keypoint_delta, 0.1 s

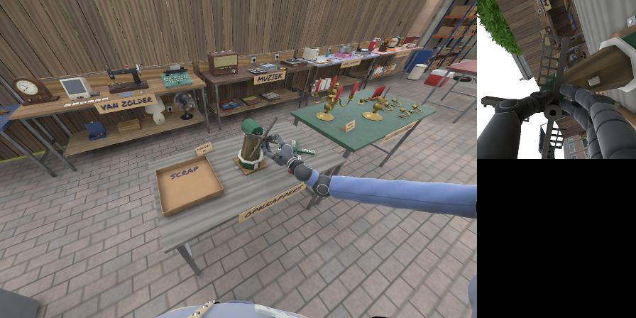R 155 514 701, -47 1 88, -38 90 -21, 8, tips 0 -16 176, 15 14 178, -15 15 177. Base. Camera 771, 0 68 74, 100 0 0

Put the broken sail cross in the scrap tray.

R511495476491516495497501497t500525487i500480491m500481492
